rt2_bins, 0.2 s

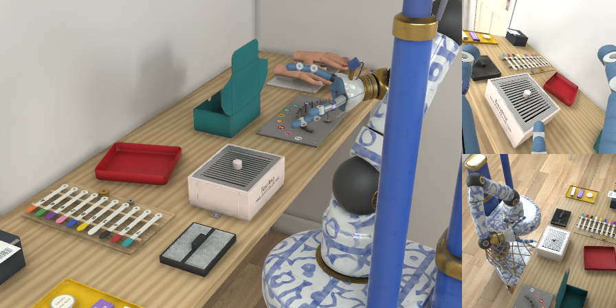R 313 -196 235, 61 79 -7, 78 -61 -10, 142, tips 0 -81 147, 70 40 147, -70 40 147. Base. Camera -359 961 815, 53 -70 -47, -80 -59 -2

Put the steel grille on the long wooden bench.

0 129 130 126 128 128 128 30 128 135 128 122 125 128 134 125 128 128 128 128
